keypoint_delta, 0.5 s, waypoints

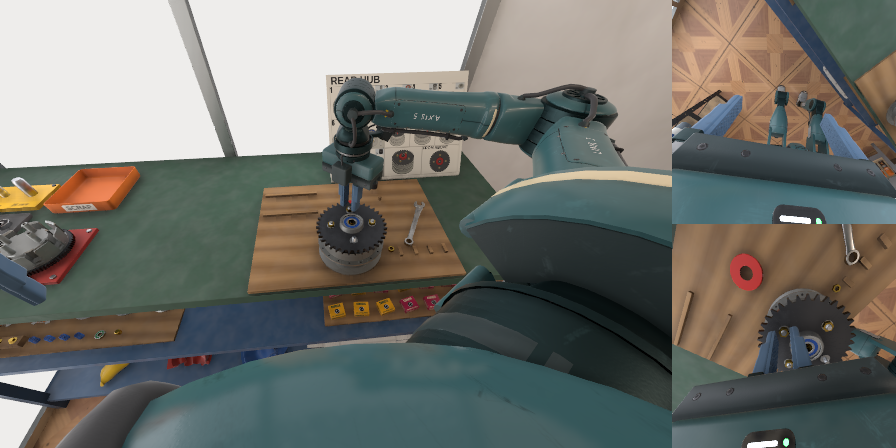R 30 366 412, 0 100 0, 81 0 -59, 18. L -353 228 86, 0 100 0, 79 0 62, 110. Base. Head -38 47. Camera 489, 0 73 69, 100 0 0

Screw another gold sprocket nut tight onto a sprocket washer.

R500500501496501462504501537 L500500500 B500500500 E501500
